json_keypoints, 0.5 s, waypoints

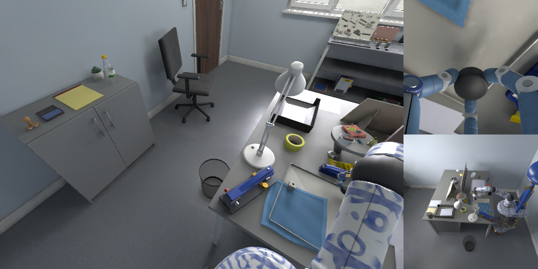R 633 -165 65, -1 -1 -100, 100 5 -1, 36, tips 0 -25 146, 22 14 146, -23 13 146. Base. Head 31 46. Camera 9 193 764, 59 36 -72, 52 -85 0
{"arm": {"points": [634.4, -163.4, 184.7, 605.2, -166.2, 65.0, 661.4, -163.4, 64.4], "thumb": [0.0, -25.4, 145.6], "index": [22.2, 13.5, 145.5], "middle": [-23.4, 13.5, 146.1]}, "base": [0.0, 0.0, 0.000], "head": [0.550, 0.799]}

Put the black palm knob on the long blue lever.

{"arm": {"points": [625.8, -140.5, 258.9, 604.9, -146.1, 139.1, 645.6, -138.1, 138.8], "thumb": [0.0, 7.6, 126.6], "index": [-15.8, -10.5, 115.5], "middle": [16.6, -9.5, 115.1]}}
